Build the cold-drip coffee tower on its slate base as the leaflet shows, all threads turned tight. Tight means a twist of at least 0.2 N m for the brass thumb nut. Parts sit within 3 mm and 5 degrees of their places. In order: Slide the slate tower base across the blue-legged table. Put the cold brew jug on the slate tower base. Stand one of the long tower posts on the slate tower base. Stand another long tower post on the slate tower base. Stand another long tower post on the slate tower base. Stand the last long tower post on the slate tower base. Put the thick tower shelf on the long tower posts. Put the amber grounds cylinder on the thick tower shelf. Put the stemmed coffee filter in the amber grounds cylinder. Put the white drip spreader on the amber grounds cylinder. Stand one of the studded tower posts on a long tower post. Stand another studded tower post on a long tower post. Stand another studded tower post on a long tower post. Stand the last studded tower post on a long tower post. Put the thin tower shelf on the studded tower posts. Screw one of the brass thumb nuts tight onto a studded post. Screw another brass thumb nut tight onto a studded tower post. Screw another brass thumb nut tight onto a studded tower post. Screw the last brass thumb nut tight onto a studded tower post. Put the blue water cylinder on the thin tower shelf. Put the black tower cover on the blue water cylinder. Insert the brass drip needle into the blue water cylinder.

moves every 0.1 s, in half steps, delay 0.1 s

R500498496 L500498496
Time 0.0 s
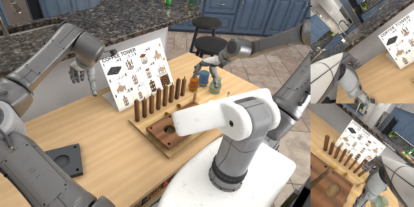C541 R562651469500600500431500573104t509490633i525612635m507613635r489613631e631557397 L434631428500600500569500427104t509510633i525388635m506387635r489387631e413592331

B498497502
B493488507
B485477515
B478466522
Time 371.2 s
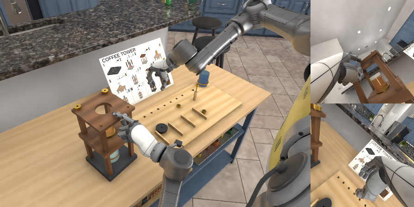C541 R508655460500600500422500563037t514524634i526577635m507578635r489543571e608573475 L472646380425549544543587476000t527415602i531381631m505456570r489460563e503647266

R574562554500514500500 L498508498
R574564554500516500500
R574564554500518498500
R566570548500516500500e538526495
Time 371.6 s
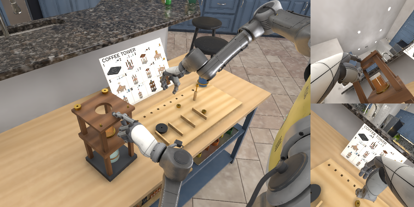C541 R524668472500600499430500572037t514524634i526577635m507578635r489543571e621579475 L472646380425549544543587476000t527415602i531381631m505456570r489460563e503647266

R557580542502512500500
R541584529502508500500 Li499520505
R525580517
R512566504
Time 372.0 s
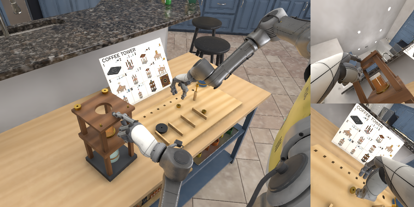C541 R535685480500600500436500577037t514524634i526577635m507578635r489543571e625588473 L472646380425549544543587476000t527415602i531381631m505456570r489460563e503647266

R504548500
R500526498
hold
hold
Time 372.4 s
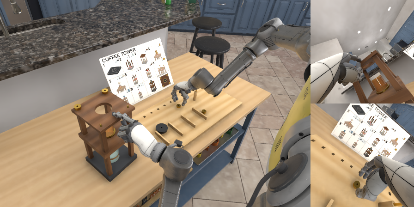C541 R536694481500600500436500577037t514524634i526577635m507578635r489543571e624593471 L472646380425549544543587476000t527415602i531381631m505456570r489460563e503647266

hold
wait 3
R496498496
hold
R498498496
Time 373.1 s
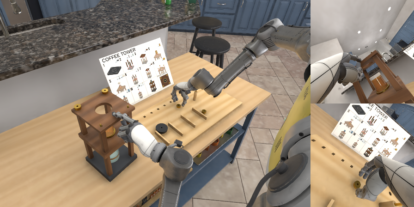C541 R535694481500600500436500577037t514524634i526577635m507578635r489543571e624593471 L472646380425549544542587476000t527415602i531381631m505456570r489460563e503647266

Re492494502
hold
hold
hold
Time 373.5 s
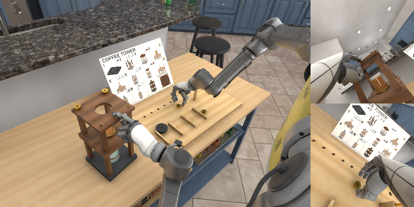C541 R535694480500600500436500577037t514524634i526577635m507578635r489543571e623592472 L472646380425549544542587476000t527415602i531381631m505456570r489460563e503647266

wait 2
R500512498
R502526500t500501500m500499500
R502530500t501504500i500496500m500495500
R502524500t501508500i500493500m500492500
